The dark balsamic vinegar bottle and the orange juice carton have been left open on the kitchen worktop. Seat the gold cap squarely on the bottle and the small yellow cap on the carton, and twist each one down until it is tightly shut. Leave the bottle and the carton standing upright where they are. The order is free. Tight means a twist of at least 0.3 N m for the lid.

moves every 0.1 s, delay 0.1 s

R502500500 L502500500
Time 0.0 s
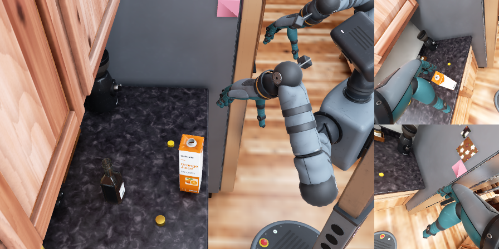C547 R575683506500600500433500574096t515488623i521606624m504606625r487607622l472604602e641654530 L538682433500600500568500426096t515512623i521394624m504394625r487393622l472396602e572678370

hold
Li501500500r500511501l500502501
L502499500i502500500m501500500r500542494l502524507
Lm502500500r502564467l506554496
Li502500500r503553448l507562468
Lr502525453l504539454
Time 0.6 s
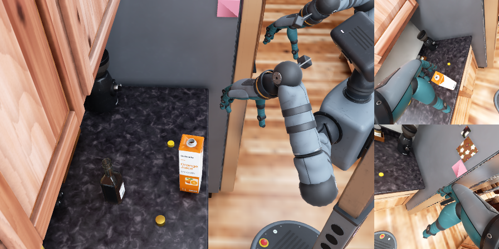C547 R575683506500600500433500574096t515488623i521606624m504606625r487607622l472604602e641654530 L538682433500600500568500426096t515512623i523395624m505394625r488435615l474421609e572678370

Lr501504475l501513464
Ll501500485
Li500502501r500500497l501500494
L498506504500499500500t500494501i500509501m500506500l501500496
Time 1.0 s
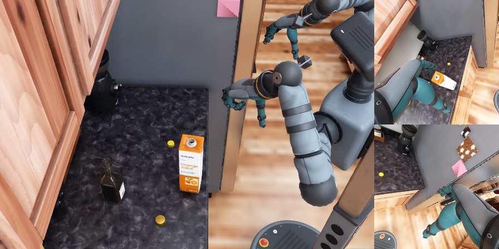C547 R575683506500600500433500574096t515488623i521606624m504606625r487607622l472604602e641654530 L538682433500600500568500426096t515512623i524395624m506394625r490460568l478461564e572678370

L493515509500498500500t500489501i500514501m500512500
L487523515500497500500t500489501i500512500m500512500
L483529519500496501500t500488500i500510499m500512500
L481533523500497501500t500487500i500511500m500512500
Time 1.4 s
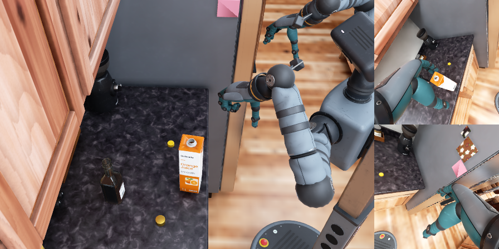C547 R575683506500600500433500574096t515488623i521606624m504606625r487607622l472604602e641654530 L534688437500600500570500428081t515503624i524408626m506404625r490460566l479461560e569679370

L480536525500498500500t500487500i500512500m500512500
L478537526501498500500t500487500i500513500m500512500
L477537527501498501500t500489500i500505500m500511500
L476536527500497501500t500497500i500505500m500505500
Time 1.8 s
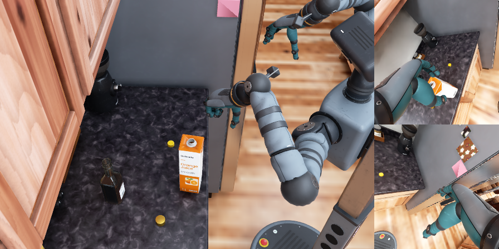C547 R575683506500600500433500574096t515488623i521606624m504606625r487607622l472604602e641654530 L524704448501600500572499431053t515488624i524422625m506418625r490460566l479461560e561681373

L475535528500497501500t500498500i500502500m500504500e475496517
L475534528501497501500t500502500i500501500m500501500e474497520
L475533529501496501500t500492499i500503499m500505499r500500499l500500499e470502523
L475530527501495501500t500498500i500501500m500501500r500499500l500499500e471502526
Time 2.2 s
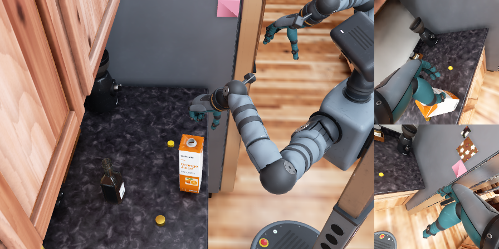C547 R575683506500600500433500574096t515488623i521606624m504606625r487607622l472604602e641654530 L513720460501600499575499434043t515483624i524426625m506425625r490460566l479461560e550680380

L476527524501494501500t500494500i500503500m500503500r500500499e481488528
L476526524501494501500t500501500i500499500m501499500r500500501l501500500e485480533
L475526526500492501500t500501500i500499500l500501500
L473527528500490501500
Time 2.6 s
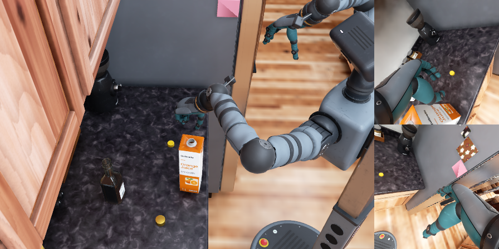C547 R575683506500600500433500574096t515488623i521606624m504606625r487607622l472604602e641654530 L501733472501600500580499440036t515479624i524428625m506428625r490460566l479460560e540675393

L472529528501487501500m500499500
L473531527501484501500
L478531522501483501500
L485532517501483501500r500500499
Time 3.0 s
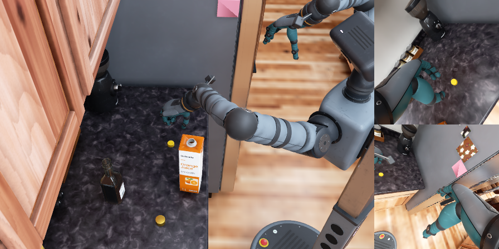C547 R575683507500600500433500574096t515488623i521606624m504606625r487607622l472604602e641654530 L489747484501600499590499457039t515480624i524426625m507426625r490460567l478461560e532672415

L491533510501484501500e488516533
L496533505501487501500e488521523
L499529502501491501500e491519517
L500521500500495501500
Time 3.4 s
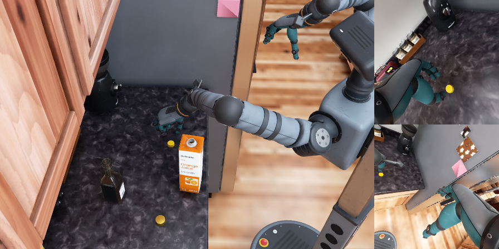C547 R575683506500600500433500574096t515488623i521606624m504606625r487607622l472604602e641653530 L483762489501600500598499479039t515480624i524426625m507426625r490460566l478461560e527678429

L501511500
L502502500500499501500
L502499500
hold
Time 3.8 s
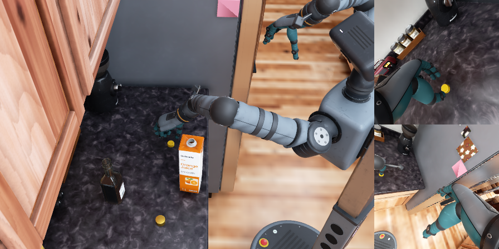C547 R575683506500600500433500574096t515488623i521606624m504606625r487607622l472604602e641653530 L483769489500600500599500483039t515480624i524426625m507426625r490460566l478461560e526681432

hold
hold
L502499500
L503498500
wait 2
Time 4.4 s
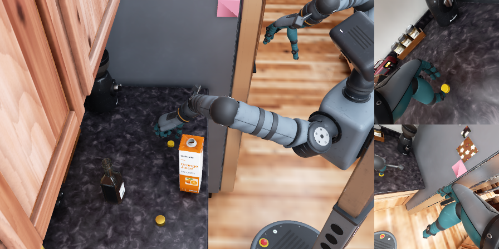C547 R575683506500600500433500574096t515488623i521606624m504606625r487607622l472604602e641653530 L483768489500600500599500484039t515480624i524426625m507426625r490460566l478461560e526681432

hold
L502509499
L502519498
L502521499
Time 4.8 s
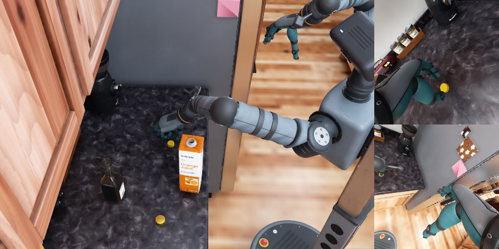C547 R575683506500600500433500574096t515488623i521606624m504606625r487607622l472604602e641653530 L484770489500600500599500484039t515480624i524426625m507426625r490460566l478461560e525682433

L502517500
L502510500
L501505500
hold
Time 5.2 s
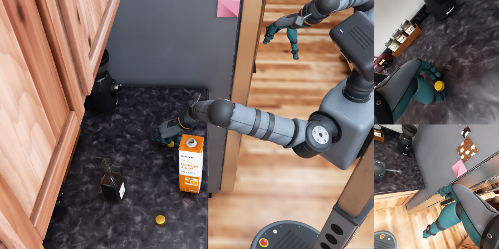C547 R575683506500600500433500574096t515488623i521606624m504606625r487607622l472604602e641653530 L484778489500600500599500484039t515480624i524426625m507426625r490460566l478461560e524686435

L502501499
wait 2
L502500499t500495500i500504500m500504500
L502499498
Li500504500m500504500
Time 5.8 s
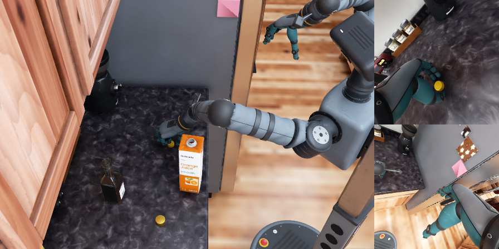C547 R575683506500600500433500574096t515488623i521606624m504606625r487607622l472604602e641653530 L484778489500600500599500483036t515479624i524428625m507428625r490460566l478461560e524686435

L501499499t500496500i500504500m500504500
Lt500496500i500504500m500504500
Li500504500m500504500
Lt500496500i500504500m500504500
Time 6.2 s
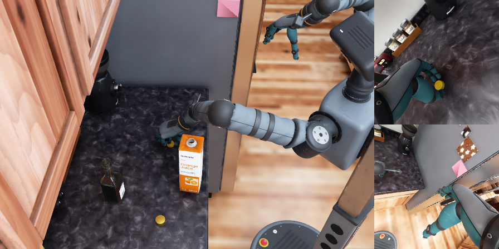C547 R575683506500600500433500574096t515488623i521606624m504606625r487607622l472604602e641653530 L484778489500600500599500484028t515475624i524432625m506432625r490460566l478461560e524686435

Lt500496500i500504500m500504500
L502497500t500496500i500504500m500505500
R501500499 L502494500t500501500i500505500m500499500
R495504495496498502500 L502488498500496500500t500496499i500501500m500501499
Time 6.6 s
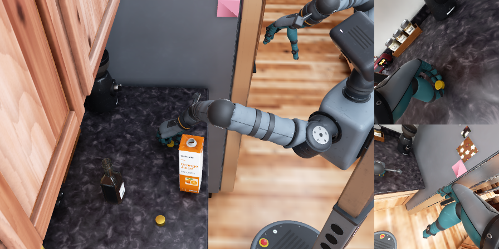C547 R575683506500600500433500574096t515488623i521606624m504606625r487607622l472604602e641653530 L484777489500600500599500484022t515473625i524437625m507436626r490460566l478461560e524686435

R488509490492496504500 L502480496500491500500t501490497i499502499m500503498r500499498l501499498
R482514487490495505500 L502470493500488500500t501487497i499502499m500505499r500500497
R478518484488494505500 L503462489500486500500t501491498m500504499l501499497
R474521481487493506500 L504457483500485500500i499505499m499505499r500500497e507484483
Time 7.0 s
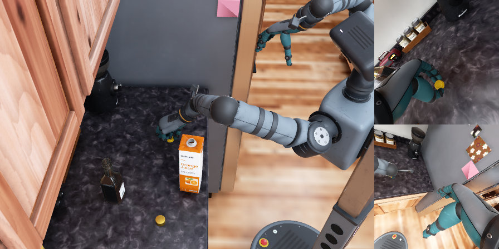C547 R567688501495599487428505569096t515488623i521606624m504606625r487607622l472604602e638656533 L484766486500600500600500498021t515471624i524436626m507435625r490460564l479461558e526681433

R471524480486493507500 L506455479500484500500t500491498i499506498m499506498r500500497l501500498e506488477
R469526481485492508500 L507455476499484500500t501490498l500500498
R468528482485492508500 L508455475499485499500t501489497r500500497l500500498
R468529482486492508500 L509456474499485499500l500500498
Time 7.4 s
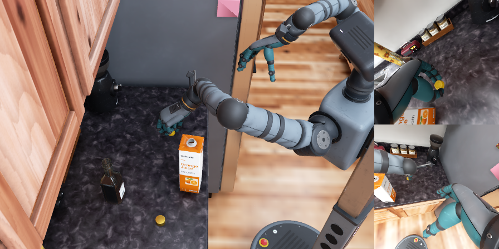C547 R553699492488593465419512558096t515488623i521606624m504606625r487607622l472604602e630665538 L486747477499600500597500522020t515472624i524437625m506436625r490460561l479460555e529674423

R468530482486493509500 L509457473499486500500r500499497l500499498
R467531482485493509500 L510457472500487500500t500489497l500499498
R467532483486493510500 L512457472500487500500
R468533483486494510500 L513458472499487500500m500506497r500499498l500499498
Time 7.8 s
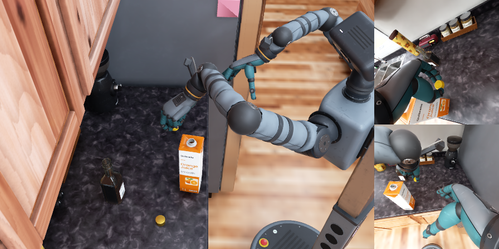C547 R537712483483581444412513545096t515488623i521606624m504606625r487607622l472604602e620679542 L489728465500600501591500542020t515471624i524437625m506436625r490459558l478459553e535668413

R469532483485494510500e481538499 L514459471499487499500
R470532483485495510500e482541496 L515460470499487499500e516488488
R471531483486496510500 L516463470499486500500m500506498r499498499
R473530483486496510500 L519473472499485500500
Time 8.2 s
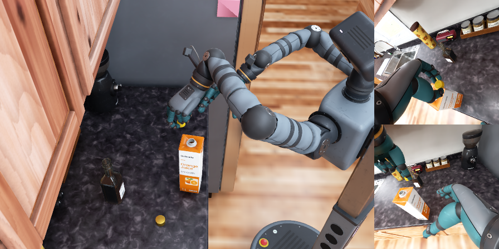C547 R523725474479563426406509534096t515488623i521606624m504606625r487607622l472604602e612696542 L495710452500600500580500559020t515471624i524437625m506436625r490458556l478458551e542663405

R475528484485497510500 L520488475499484500500e512494493
R478524486486498509500 L515510484499484500500e505497499
R482520488489498508500 L509526494500486500500
R487515491491499506500 L505528499500490500500
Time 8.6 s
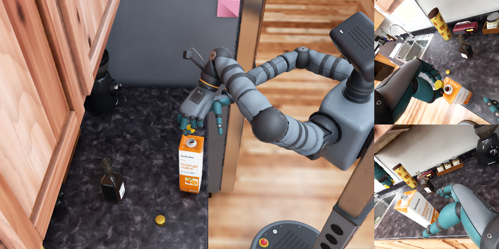C547 R513735467476545414404503528096t515488623i521606624m504606625r487607622l472604602e606715536 L502707443500600500566500575020t515471624i524437625m506436625r490457556l478458551e547661401

R491510493493500504500 L503522500499493499500
R497505496 L503511500
hold
L502499500
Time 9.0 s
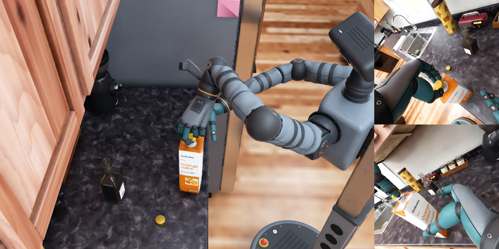C547 R508740463475534409404500527096t515488623i521606624m504606625r487607622l472604602e604724530 L502717443500600499558500582020t515471624i524437625m506436625r490457556l478458551e545662403

hold
hold
hold
R503499499
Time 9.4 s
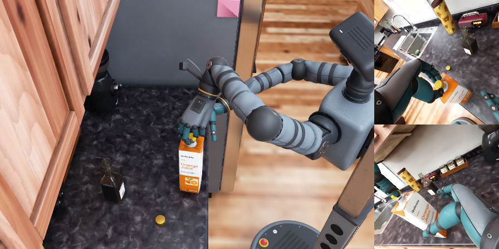C547 R508740464475535410404500527096t515488623i521606624m504606625r487607622l472604602e604724530 L502717443500600500558500582020t515471624i524437625m506436625r490457556l478458551e545662403

R505498498
hold
R503499500
hold
